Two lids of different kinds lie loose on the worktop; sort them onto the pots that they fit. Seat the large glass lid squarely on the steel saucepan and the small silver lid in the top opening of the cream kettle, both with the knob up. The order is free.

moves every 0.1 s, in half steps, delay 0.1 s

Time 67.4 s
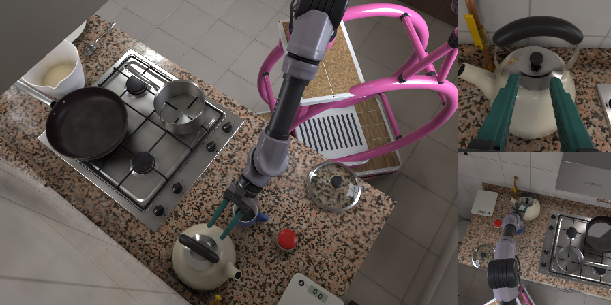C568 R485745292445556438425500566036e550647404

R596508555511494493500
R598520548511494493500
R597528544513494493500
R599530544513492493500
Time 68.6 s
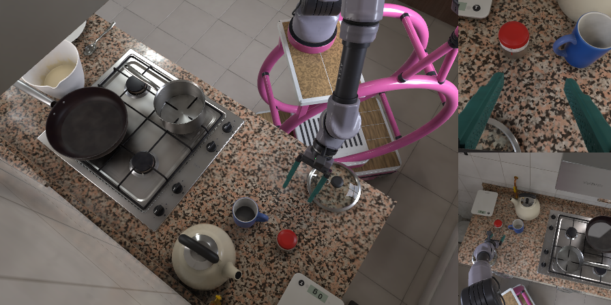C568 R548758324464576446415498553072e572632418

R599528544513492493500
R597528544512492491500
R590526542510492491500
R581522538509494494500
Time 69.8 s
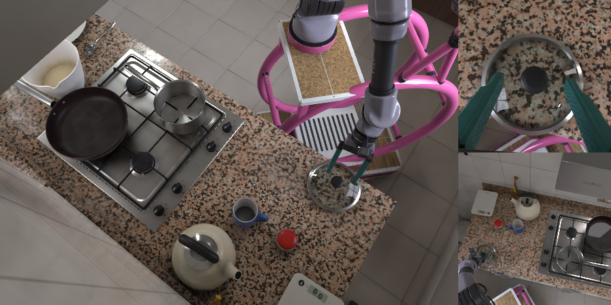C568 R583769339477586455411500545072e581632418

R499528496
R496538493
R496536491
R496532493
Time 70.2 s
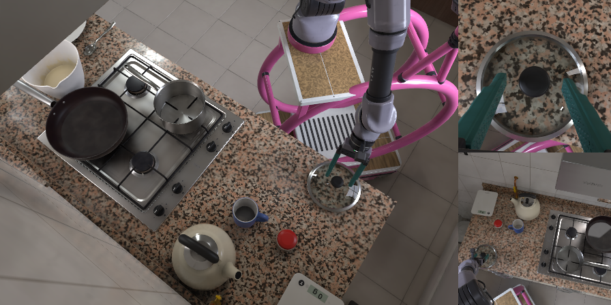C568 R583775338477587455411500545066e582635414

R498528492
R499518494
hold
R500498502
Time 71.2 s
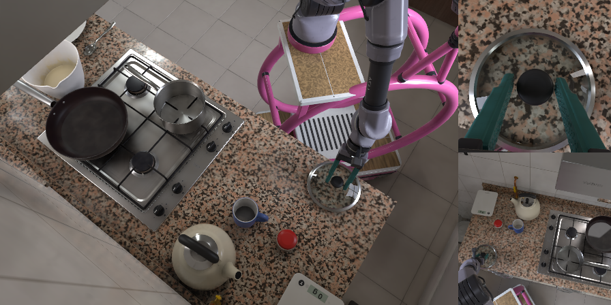C568 R582780336477586455410500545040e582639409

R500498502500500500490
R500498502500500500490
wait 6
R500498500
hold
hold
hold
R497478503
R491458506
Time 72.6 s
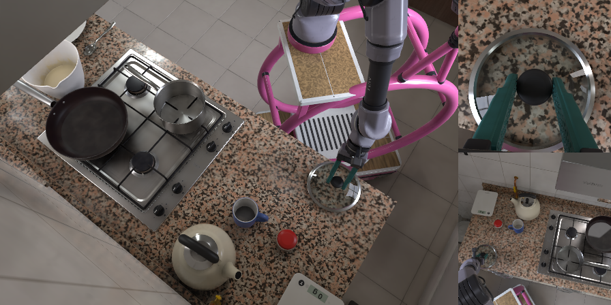C568 R582780336478587455410500545040e582639409

R477436514498504500500
R460424522498508500500
R436432534500512500500
R418450545500518500500
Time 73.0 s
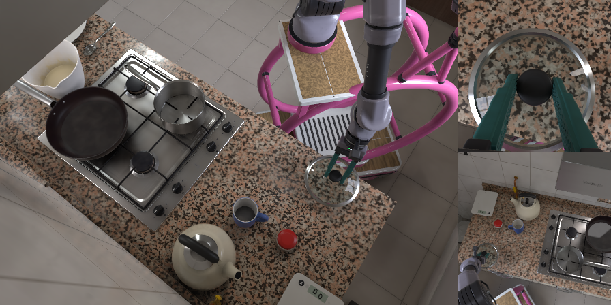C568 R577768339476586455412500547040e578632418

R407464549500522500500
R406470552500524502500
R402472553500524502500e481478540
R404472552500524500500
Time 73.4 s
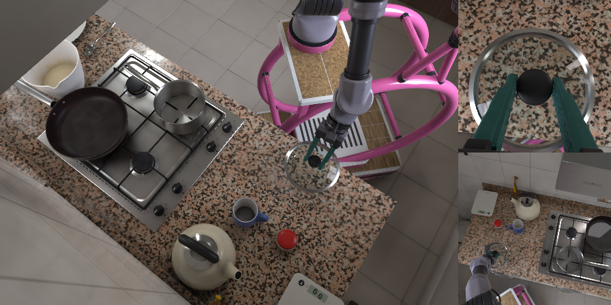C568 R558760349470586460420500560040e572625429

R404468552500524500500
R404466552500524500500
R405464550500522500500
R406464552500524502500
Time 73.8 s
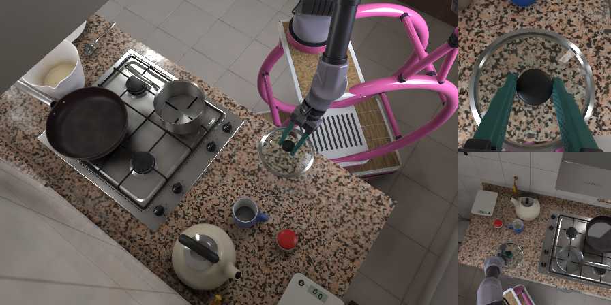C568 R537754360464586465431500573040e567620438

R406462552500524502500
R406462552500524500500
R405462550500522500500
R407462549500522502500
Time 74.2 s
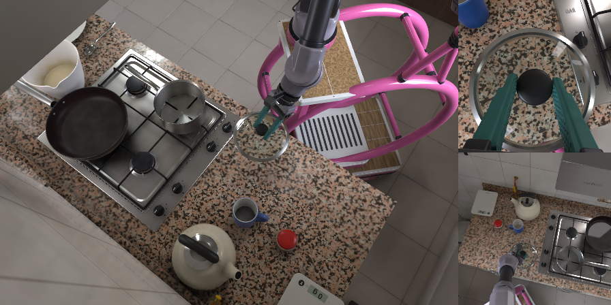C568 R517747371458587472445500583040e562617448

R408466551500522502500
R406468552500524500500
R404474552498524500500
R404480552500524502500
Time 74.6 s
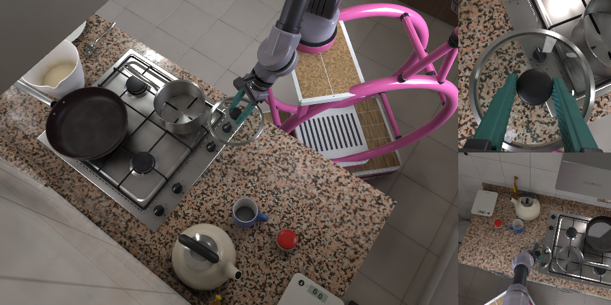C568 R499741381455587479457500590040e558616454

R402488555500524502500
R402492555500524500500
R402494555500524500500
R404496554500524502500
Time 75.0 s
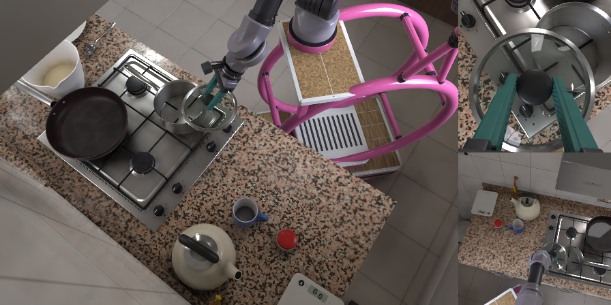C568 R475738393451587488476500597040e552616455

R413500548500522502500
R424500543500520502500e469512483
R442500533500516500500
R464498521498510500500
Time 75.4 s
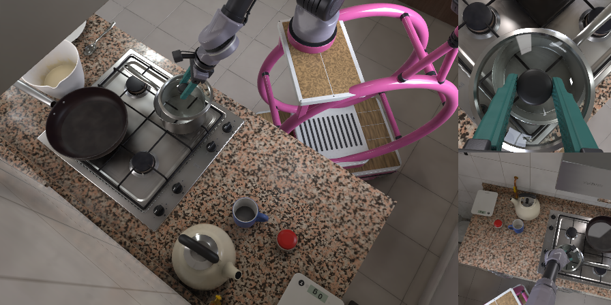C568 R456739404450586497492499600040e544619453

R482496511
hold
R502496500
hold
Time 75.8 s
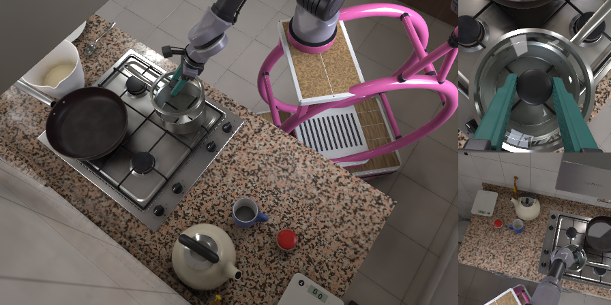C568 R451739407450586498497500600040e542620452

hold
hold
hold
R504496499
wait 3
R504512499
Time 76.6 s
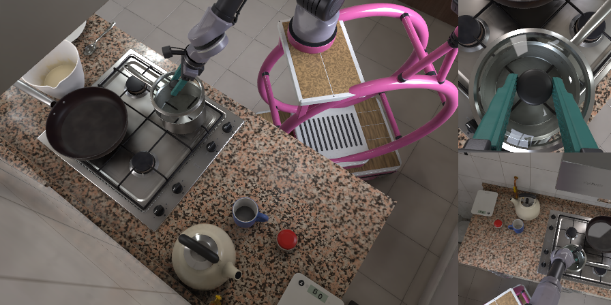C568 R451739407450586498497500600040e542620452

R503528497
R503536497
R501532498
R502524500
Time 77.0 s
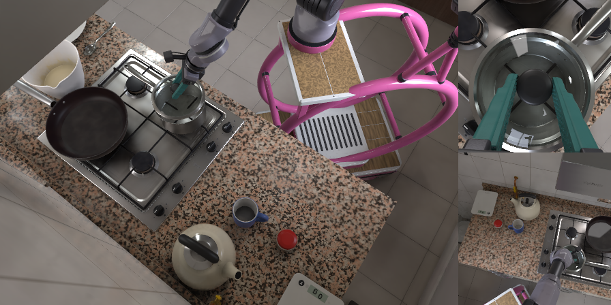C568 R451744406450586498497500600040e540622448

R502518500
R504514499
R502514501
R502508501
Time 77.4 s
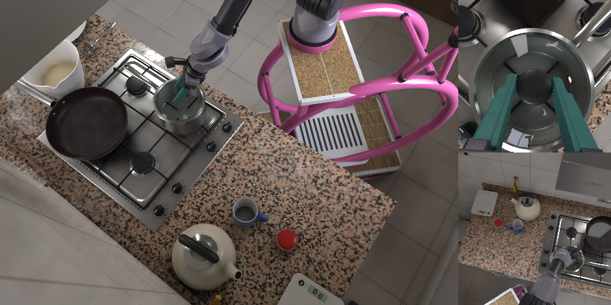C568 R451750406450586498497500600040e538624445

hold
hold
R502496500
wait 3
R502498501500500500522
hold
hold
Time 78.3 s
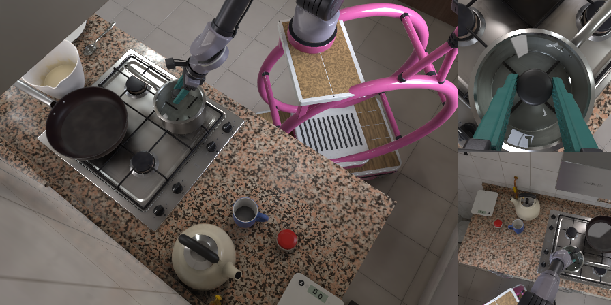C568 R451751406450586498496500600040e538624444

hold
hold
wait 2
R508488500
R515474501
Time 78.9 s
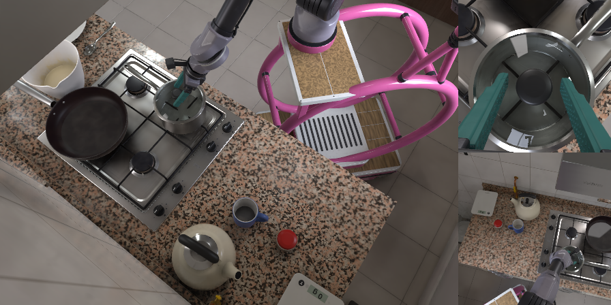C568 R451751406450586498497500600062e538624444

R523456501
R529440501
R537426501
R540420503
